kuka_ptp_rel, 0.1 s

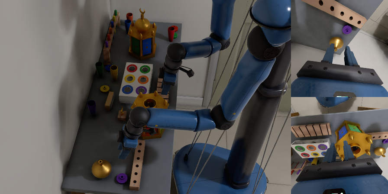R joints -34 -14 130 -7 -108 40, 327 -81 202, 18 -3 -98, 16 99 0, 27. L joints -3 7 97 0 -86 -1, 554 196 159, 33 -1 -94, 5 100 1, 34. Torso joints 815. Base. Camera 592 1054 1404, -11 -67 -73, -99 16 0

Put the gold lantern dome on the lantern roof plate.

R: PTP_REL {A1 4.27, A2 -2.09, A3 -0.07, A4 0.97, A5 3.30, A6 -6.26}
L: PTP_REL {A1 -0.15, A2 2.73, A3 -5.04, A4 0.06, A5 3.25, A6 0.18}
